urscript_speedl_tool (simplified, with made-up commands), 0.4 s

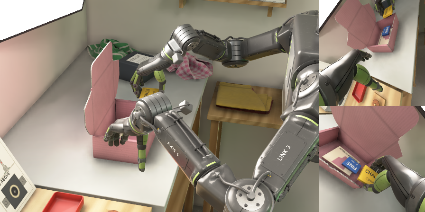R -13 748 1426, -3 100 1, -100 -3 8, 50, tips 15 11 124, 21 75 126, 4 75 125, -13 75 122, -27 71 109. L -50 734 1072, -8 100 3, 50 7 -86, 96, tips 15 12 123, 21 -106 124, 4 -106 125, -13 -107 122, -28 -104 102. Base. Camera 856, 1 48 87, 100 -3 0

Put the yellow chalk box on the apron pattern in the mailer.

right: speedl(in_tool([0.250, 0.079, -0.024, 0.00, 0.01, 0.18]), a=5)
right: rq_move(162)
right: set_thumb([0.000, 0.000, 0.000])
right: set_index([0.000, 0.000, 0.000])
right: set_middle([0.000, 0.000, 0.000])
right: set_ring([0.000, 0.000, 0.000])
right: set_little([0.000, 0.000, 0.000])
left: speedl(in_tool([-0.001, 0.001, 0.000, 0.00, 0.00, 0.00]), a=5)
left: rq_move(0)
left: set_thumb([0.000, 0.000, 0.000])
left: set_index([0.000, 0.000, 0.000])
left: set_middle([0.000, 0.000, 0.000])
left: set_ring([0.000, 0.000, 0.000])
left: set_little([0.000, 0.000, 0.000])
set_base([0.000, 0.000, 0.000])
